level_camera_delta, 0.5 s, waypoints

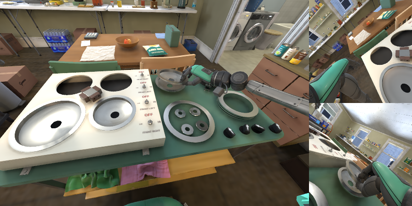R 156 323 455, -45 81 38, -57 -59 57, 0, tips 16 39 123, 21 52 125, 4 52 124, -13 57 121, -28 50 109. L -444 171 254, 0 100 0, 17 0 -99, 96, tips 15 12 123, 21 -106 124, 4 -106 125, -13 -107 122, -28 -104 102. Base. Head -10 33. Camera 1195, 3 73 69, 100 -4 0

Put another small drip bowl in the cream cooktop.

R439442493500488497500t503532483i498477488m500492496r501496499l500500500 L500500500 B500500500
